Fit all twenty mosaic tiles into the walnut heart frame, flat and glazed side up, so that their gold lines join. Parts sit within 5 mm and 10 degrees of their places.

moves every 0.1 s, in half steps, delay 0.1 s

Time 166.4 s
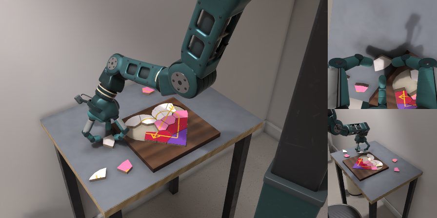C537 R458676447501600500582499557047t500468636i528516637m472516636e519599415

hold
hold
R502510500501500502500
R501520502
R501524502
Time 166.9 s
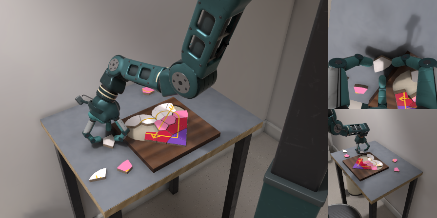C537 R458678447500600500582500557047t500468636i528516637m472516636e519599415

R500520502
R500512500
hold
hold
R500500500t500502500i497499500m502499500
Rt500508500i496497500m504498500
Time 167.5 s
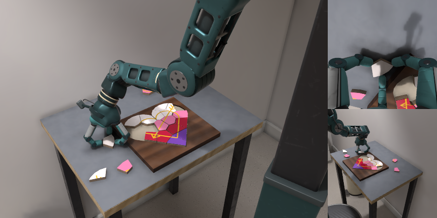C537 R458681447500600501582500557047t500468636i527516637m473516636e518599416

Rt500509500
Rt500505500i496497500m504498500
Rt500498500i496497500m501500500
Rt500500499i499499499m502499499
Rt500503498i496498498m506497497
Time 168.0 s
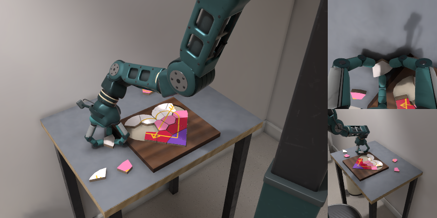C537 R458681447500600501582500557039t500472637i523513637m474515637e518599416

Rt500505497i495497496m507496496
Rt500504498i496498497m506497497
Ri495497497m507496497
hold
hold
R500478500
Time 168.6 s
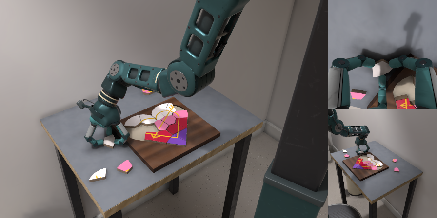C537 R458681447500600500582500557039t500473636i522513636m474515637e518599416

R498456501500498498500
R495456505500486498500
R491466510500468500500
R487476519500442502500t500505498m508495496
R485484525501422502500t500506497i494497497m509495495
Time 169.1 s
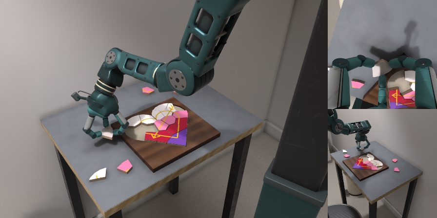C537 R456671449499600501565500576038t500473636i522513636m474515637e515597419

R487490526504414501500
R490494524504412501500m510494495
R493496521505412503500
R495496519507412504500i496498498m510494495
R499496518510412502500
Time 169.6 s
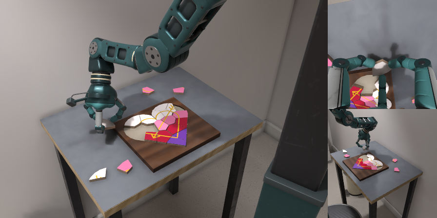C537 R454670456494600504488495599037t500473637i520512635m474515637e501589430

R501494519510412501500
R504496516509410498500
R509500513508410494500
R515500508508412494500
R519500505506412493500
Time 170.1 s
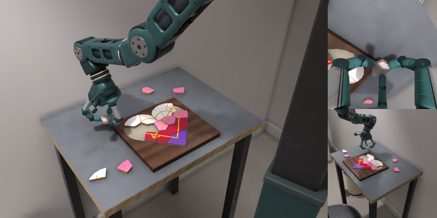C537 R456669460492600506417490555037t500473637i520512635m474515637e495585430

R524502502504412491500
R527502501502412490500
R532504496501412490500
R535504490499410489500i497499499m510493494
R541506486500410492500
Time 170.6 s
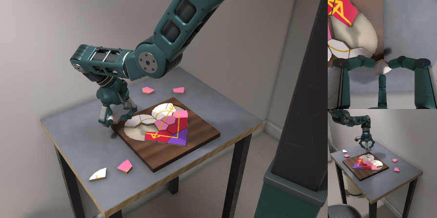C537 R464670459497600502403498474037t500473637i520512635m474515637e502592421

R546508483500414494500
R544510480499426496500
R538512481499442498500
R526516486499464498500m510493494
R512514493500482500500i497499499m510493494
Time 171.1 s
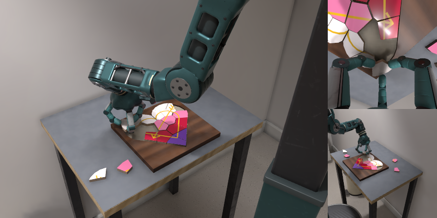C537 R475673455501600500436501423037t500473636i520512636m474515637e519600410

R503508497i497499499m510493494
R502504499500498500500i497499499m510493494
Ri497499499m510493494
Ri497499499m510493494
Ri497500499m509493494
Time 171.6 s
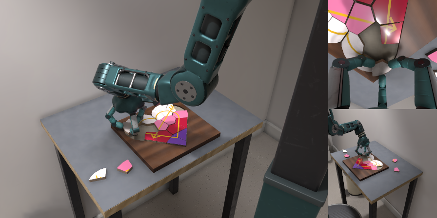C537 R475674454500600500439501421037t500473636i520512636m474515637e520600409

Ri497500499m509493494
Ri497500499m510492494
Ri497500499m509492494
R500500498500500502500i497500499m509492494
R505500497501492511500t500506496i497500499m509492494
R509502496505486520500i497500499m509492494
R507506496510490517500i497500499m509492494
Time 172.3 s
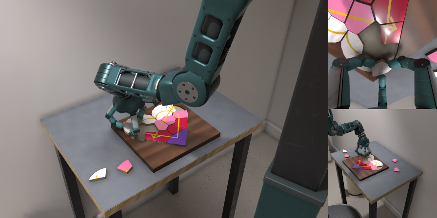C537 R476674454495600501442498418037t500473636i520512636m474515637e526601406

R503510497512496509500i497500499m509492494
R498512500i497500499m509492494
R500512500t500505497i498500499m507494495
Rt500502499i499500500m503498499
R500502500t500499500i501500500m499500500
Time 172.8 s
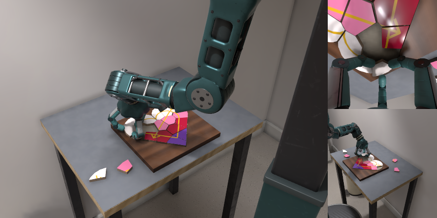C537 R476677454488599507445499417037t500473636i520512636m474515637e528601404

Rt500498500i501501500m499501500
Rt500497500i502501500m498501500
Rt500497500i505503500m497502501
Ri506503500m499500499
Rm501499499
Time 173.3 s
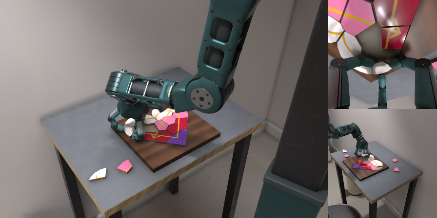C537 R476677454488599507445499417043t500470636i523513636m472516637e528601404

hold
hold
R500490502493500486500
R498480501487500476500
R495484503490500483500
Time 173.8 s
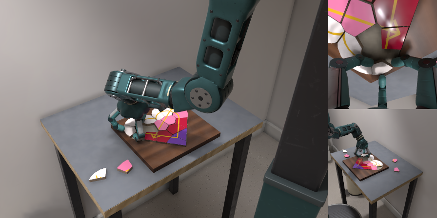C537 R476675454495600504445500417045t500469636i527515636m473516636e524601407

hold
R500498500499500498500
hold
hold
hold
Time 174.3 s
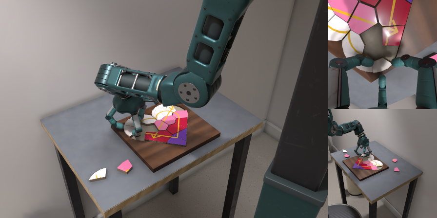C537 R476674454501600500445500417045t500469636i527516636m473516636e522600408

R500500500
Re505514497
Re507526496
R500498500e507532496
Re505534497
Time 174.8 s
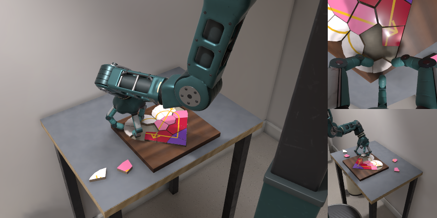C537 R476674454501600500445500417045t500469636i527516636m473516636e523605407

Re505538497
Re505538497
R500500500e502534499
Re502530499
Re500524500
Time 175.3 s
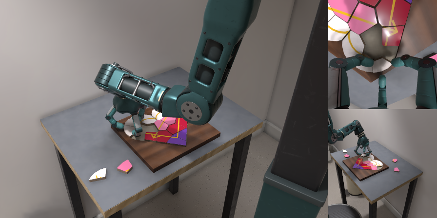C537 R476674454500600500445500417045t500469636i527516636m473516636e524615407

R500502500
hold
hold
hold
R503488519500500502500
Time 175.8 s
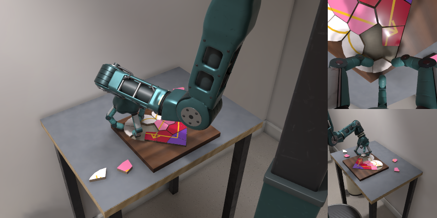C537 R476674454501600500445500417045t500469636i527516636m473516636e524616407

R508478543
R511482577
R514492607500498500500
R519498622500494500500
R520500627500492500500
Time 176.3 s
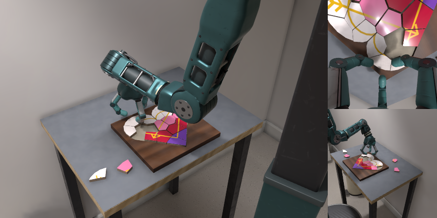C537 R479671473500600499446499416045t500469636i527516636m473516636e518614417

R519500629502488500500
R518500626502486500500
R518504624502486499500
R518508616502484500500
R513516586502488500500
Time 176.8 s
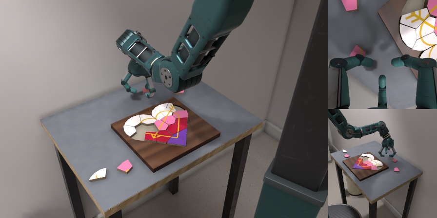C537 R484671507500600499456499410045t500469636i527516636m473516636e512604440

R508522551502492500500
R502520523
R500512506
R498506500
hold
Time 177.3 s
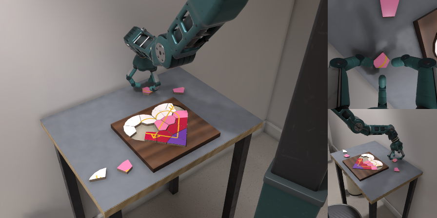C537 R486676518500600499461499408045t500469636i527516636m473516636e510598447

hold
hold
hold
R502512500
R502522500502502499500
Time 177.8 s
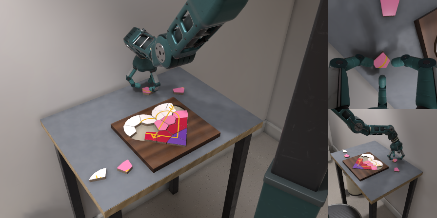C537 R486676518500600500461499408045t500469636i527516636m473516636e510598447

R501522502e494498507
R500520502
R500512500
R500504498
hold
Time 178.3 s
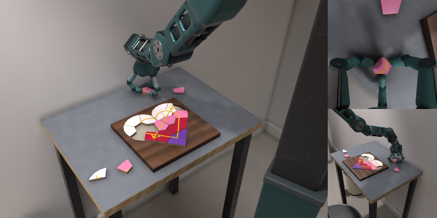C537 R486681518500600500460501408045t500469636i527516636m473516636e509597449

Rt500504500i498499500m502499500
Rt500506500i493496500m507496500
Ri491495500m509495500
Rt500504500i496498500m504498500
Rt500499500i500500499m500500499
